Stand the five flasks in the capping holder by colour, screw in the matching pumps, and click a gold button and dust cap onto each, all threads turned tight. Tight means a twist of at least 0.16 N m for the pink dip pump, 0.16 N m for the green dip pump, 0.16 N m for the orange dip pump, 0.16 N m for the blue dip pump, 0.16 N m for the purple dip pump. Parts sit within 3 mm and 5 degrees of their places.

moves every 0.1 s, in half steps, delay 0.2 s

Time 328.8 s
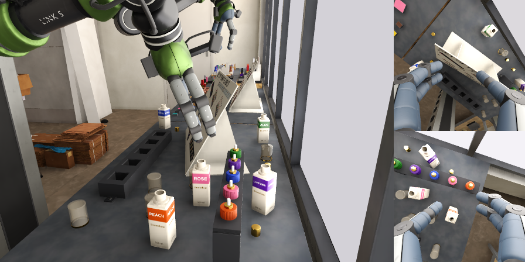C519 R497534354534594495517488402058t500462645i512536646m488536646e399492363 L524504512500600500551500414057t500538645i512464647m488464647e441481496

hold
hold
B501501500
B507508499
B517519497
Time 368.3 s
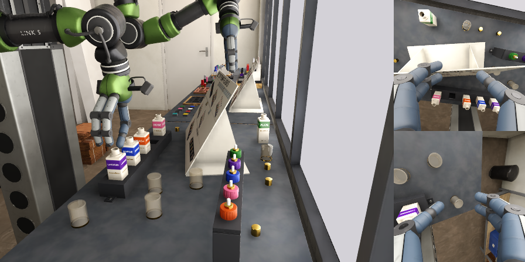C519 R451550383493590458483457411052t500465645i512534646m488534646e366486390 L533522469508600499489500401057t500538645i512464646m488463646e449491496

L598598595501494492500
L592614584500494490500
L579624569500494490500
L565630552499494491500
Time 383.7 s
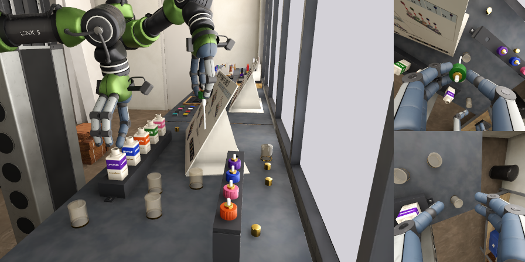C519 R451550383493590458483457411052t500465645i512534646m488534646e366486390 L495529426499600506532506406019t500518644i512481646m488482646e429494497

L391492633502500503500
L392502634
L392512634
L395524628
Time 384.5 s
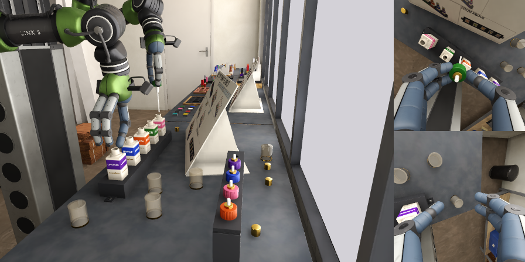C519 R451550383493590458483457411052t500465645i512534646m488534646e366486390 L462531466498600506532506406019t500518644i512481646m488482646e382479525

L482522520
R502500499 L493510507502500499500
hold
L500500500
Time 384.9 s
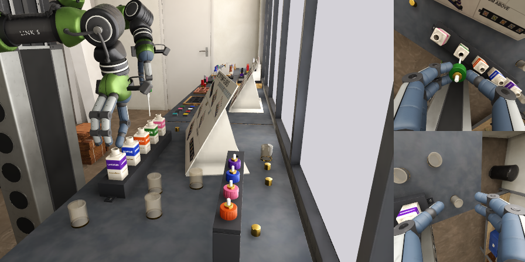C519 R451550383493590458483457411052t500465645i512534646m488534646e366486390 L456536474498600506532507406019t500518644i512481646m488482646e374474524

hold
L500502500
L502518499
L503540498
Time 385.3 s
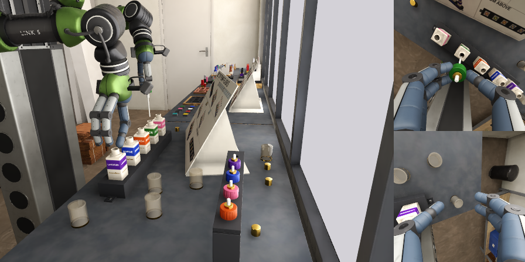C519 R451550383493590458483457411052t500465645i512534646m488534646e366486390 L456536474498600507532507406019t500518644i512481646m488482646e374474525

L505564496
L503582498
L502590499
L500590500
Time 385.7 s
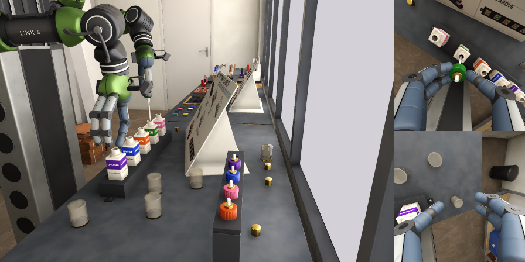C519 R451550383493590458483457411052t500465645i512534646m488534646e366486390 L456543473498600507532507406019t500518644i512481646m488482646e376475524

L500576500
L500560500
L498536501
hold
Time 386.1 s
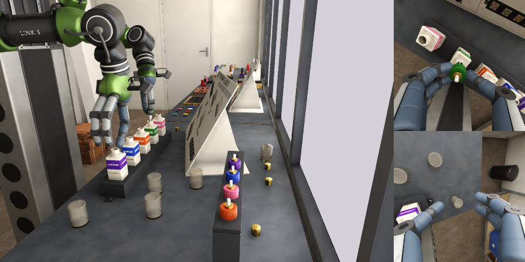C519 R451550383493590458483457411052t500465645i512534646m488534646e366486390 L456559473498600507532507406019t500518644i512481646m488482646e378477523

L500504500
hold
hold
hold
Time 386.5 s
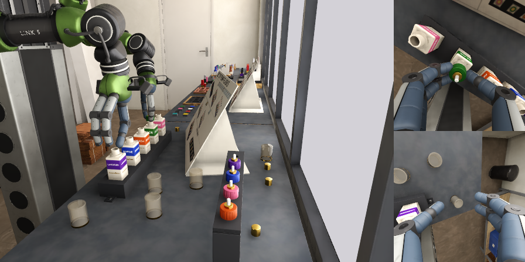C519 R451550383493590458483457411052t500465645i512534646m488534646e366486390 L456561473498600507532507406019t500518644i512481646m488482646e378477523

hold
L500500497t500490497i500510497m500509497
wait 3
L500504500498500501500
L498506501
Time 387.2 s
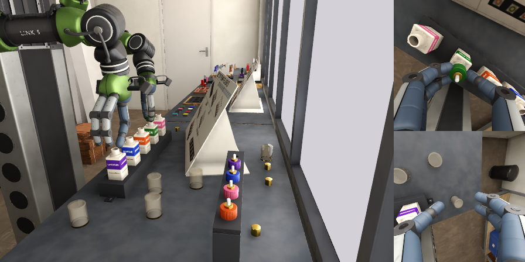C519 R451550383493590458483457411052t500465645i512534646m488534646e366486390 L456561473498600507532507406019t500518644i512481646m488482646e379477523

L498510501497500500500
L498510501497504500500
L500508500498526501500
L500504500500554500500
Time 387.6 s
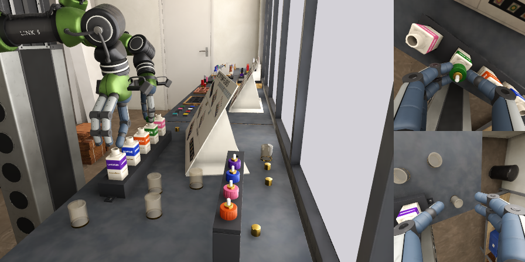C519 R451550383493590458483457411052t500465645i512534646m488534646e366486390 L456563473498600506531506405019t500518644i512481646m488482646e378477522

L497502500500590500500
L496502501500620500500
L497502502498638501500
L497502502498646501500
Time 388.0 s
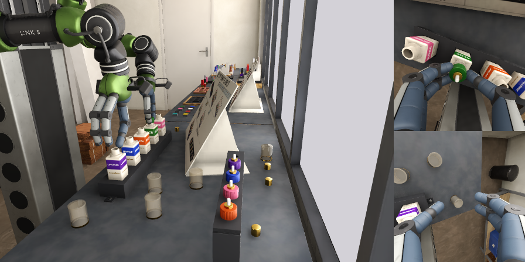C519 R451550383493590458483457411052t500465645i512534646m488534646e366486390 L456563473501600506489506401019t500518644i512481645m488482646e380480516

L498502504498648501500
L500502503500644503500
L500500503501626502500
L500500503501602502500
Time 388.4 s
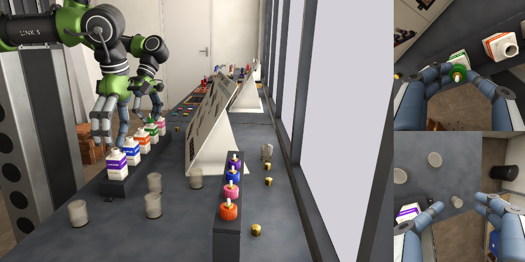C519 R451550383493590458483457411052t500465645i512534646m488534646e366486390 L455563474506600502419506442019t500518644i512481645m488483646e389485514

L498502501501564502500
hold
hold
hold
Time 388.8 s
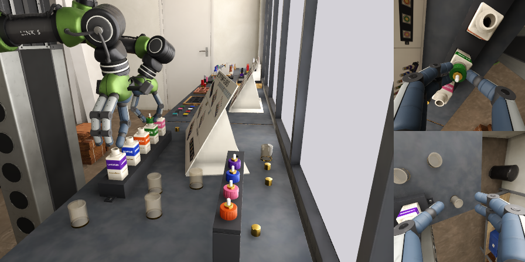C519 R451550383493590458483457411052t500465645i512534646m488534646e366486390 L455563474506600500402506483019t500518644i512481645m488483646e394487515

hold
Lt500495499i500505499m500504499
L500500500502492499500t500501500i500501500m500501500
L500498500502472496500t500501500i500499500m500498500
L499498498503446493500t500502500i500497500m500497500
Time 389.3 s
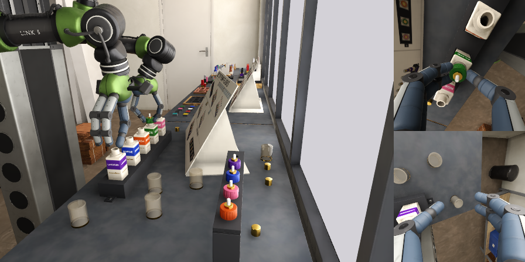C519 R451550383493590458483457411052t500465645i512534646m488534646e366486390 L455563474506600500402506482021t500520645i512481646m488482646e395487515

L500496497505414489500t500503500i500496500m500496500
L500492497508390487500i500496500
L502492496512374486500i500499500
L502494496513368491500t500502500i500499500m500498500
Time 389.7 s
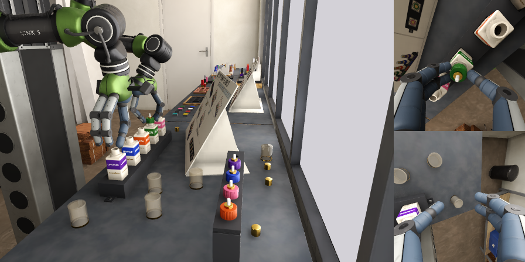C519 R451550383493590458483457411052t500465645i512534646m488534646e366486390 L456563474510599507417512445027t500522645i512477646m488478646e390485517

L502496496511366495500t500502500m500498500
L505498496508364497500
L503500498503364498500t500502500i500499500m500498500
L505500496500368497500t500497501i500503501m500503501
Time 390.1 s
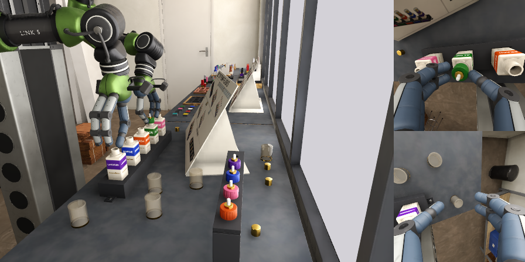C519 R451550383493590458483457411052t500465645i512534646m488534646e366486390 L456562474503598520479521404031t500525645i512476646m488476646e387482523

L503502498499386498500
L503504498499412498500t500496500i500504500m500504500
L502504499499468498500t500495500i500505500m500505500
L497502500499526498500t500497499i500502499m500502499
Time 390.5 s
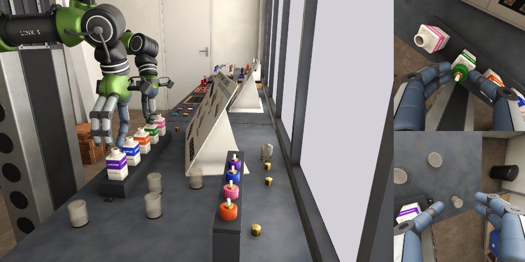C519 R451550383493590458483457411052t500465645i512534646m488534646e366486390 L457562473489598518548521415025t500522645i512479647m488479647e387481527

L494502499500584500500t500493497i500505498m500506498
L494502499500622500500t500489496i500508497m500509497
L494500499500642500500t500489496
L494500499497650500500t500489496i500508498m500509497
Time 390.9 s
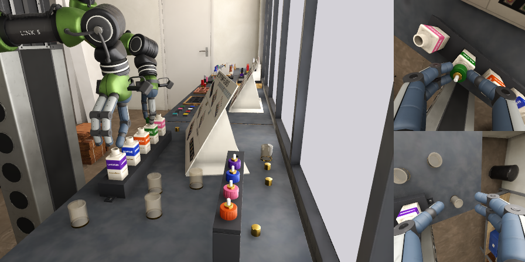C519 R451550383493590458483457411052t500465645i512534646m488534646e366486390 L456563474496598521515521403020t500519644i512482646m488481646e387481526

L493500500498652501500t500489496m500510497
L496500501498652501500t500488496i500509497
L497500502498652501500
L498500504500652503500
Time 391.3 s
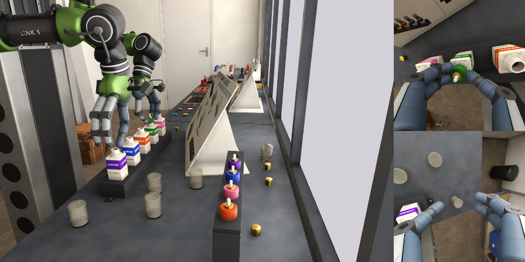C519 R451550383493590458483457411052t500465645i512534646m488534646e366486390 L456563474516598514428521434019t500518644i512482646m488481646e389483523

L498500504501652502500
L501500504501652502500
L501502504500652500500
L502500506500650500500
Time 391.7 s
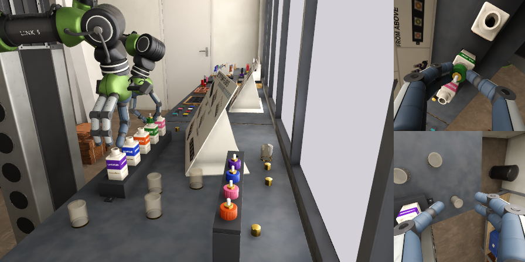C519 R451550383493590458483457411052t500465645i512534646m488534646e366486390 L456563474521598499402521503019t500518644i512482646m488481646e393484523

L504500505500650500500
L504500505502650499500
L504502502502652499500
L504502502502652499500
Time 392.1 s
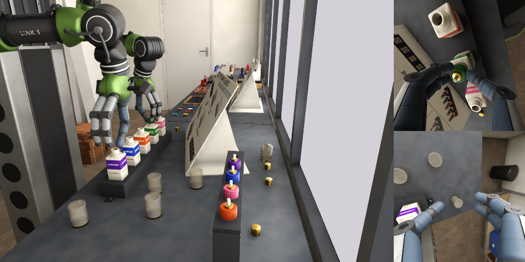C519 R451550383493590458483457411052t500465645i512534646m488534646e366486390 L456563475511598481448522583019t500518644i512482646m488481646e395485525

L506500501502652499500
L504500499502652499500
L504500499502652499500
L503502498499652498500
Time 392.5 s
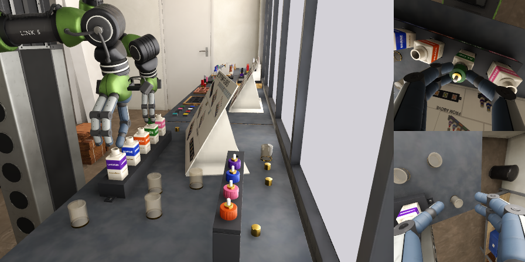C519 R451550383493590458483457411052t500465645i512534646m488534646e366486390 L457563474495598479520522595019t500518644i512482646m488481646e397484529

L503502498499652498500
L502500496499650498500
L502500496500648497500
L501500494499644498500
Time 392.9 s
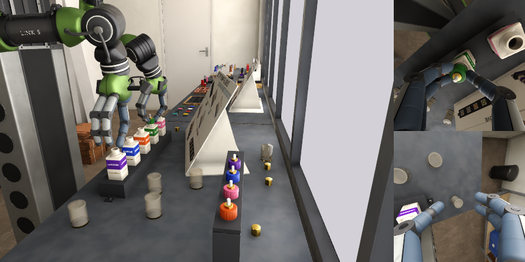C519 R451550383493590458483457411052t500465645i512534646m488534646e366486390 L457563474479597492591522535019t500518644i512482646m488481646e395482531

L501500494498628497500
L500500497498604497500
L502500499498568497500
Lt500493498i500506498m500508497
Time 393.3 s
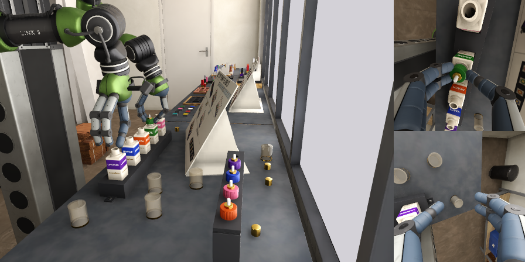C519 R451550383493590458483457411052t500465645i512534646m488534646e366486390 L457563474479598506594522472019t500518644i512482646m488481646e391481532

hold
hold
Lm500507498
hold
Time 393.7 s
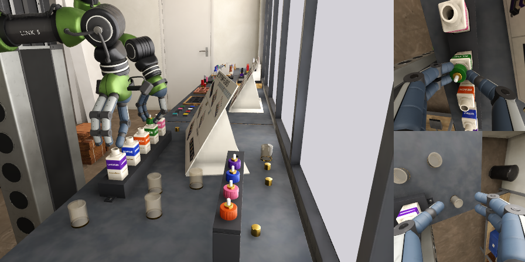C519 R451550383493590458483457411052t500465645i512534646m488534646e366486390 L457563474481598508589521458020t500519645i512482646m488481646e390480531

Lt500496499i500503499m500504499
L500500500500498500500t500499500i500501500m500501500
L500500500500484500500t500501500i500499500m500499500
L498498501501460502500t500503500i500497500m500498500
L500496503501426502500t500504500i500496500m500496500
L501496504501392502500t500504500i500496500
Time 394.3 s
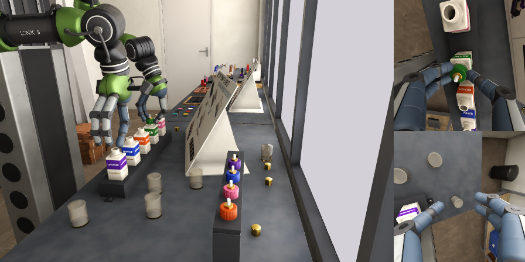C519 R451550383493590458483457411052t500465645i512534646m488534646e366486390 L457563474480598506593521470024t500521645i512480646m488479646e390481531

L501496504500368500500t500503500i500497500
L501496504502356499500t500503500i500497500m500498500
L499498506502350499500
L498498504503348500500
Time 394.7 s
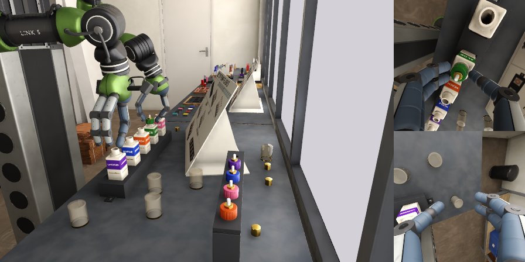C519 R451550383493590458483457411052t500465645i512534646m488534646e366486390 L456562474479597492592522531031t500525645i512476646m488476646e393481532

L498500504503348500500m500499500
L497500502503350500500
L496500501503350500500
L494500499501350502500
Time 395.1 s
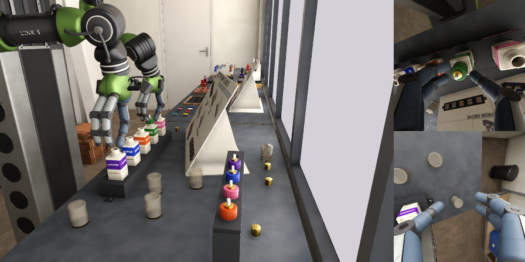C519 R451550383493590458483457411052t500465645i512534646m488534646e366486390 L456562475492598479535522591034t500526645i512475646m488475646e396483530

L494500499501350502500
L494500499501350502500
L496500498501350502500
L495500496500350503500
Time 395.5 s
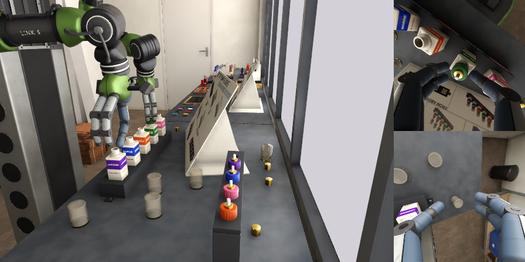C519 R451550383493590458483457411052t500465645i512534646m488534646e366486390 L456562474511598481452522585034t500526645i512475646m488475646e396485526

L496500495500348503500
L496500495500348503500
L499498496500348503500
L499498496500350503500
